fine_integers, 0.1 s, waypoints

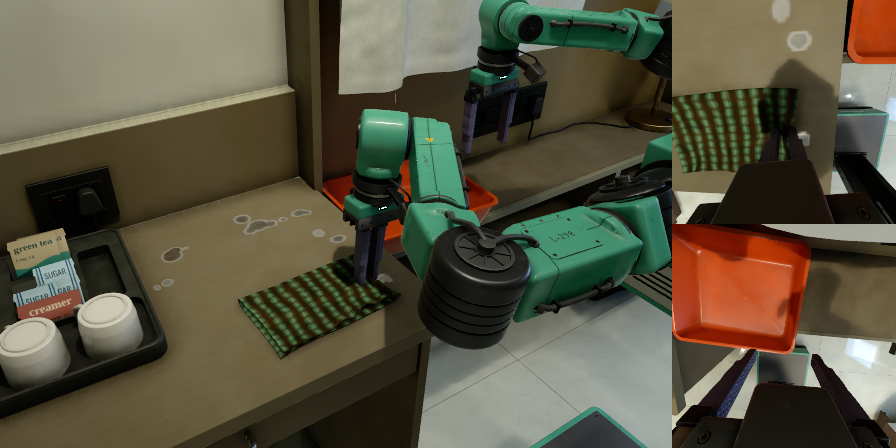R 475 27 180, 0 0 -100, 0 -100 0, 80. L 352 374 91, -1 8 -100, 5 -100 -8, 13. Camera -213 770 644, 71 -43 -56, -52 -85 0
47499,2651,18002,31402,-4,-43,8000,35178,37432,9101,-30560,-750,55,1290

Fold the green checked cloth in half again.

47545,2700,17978,31409,-2,-28,8000,35126,37759,9002,-30655,-708,21,1302
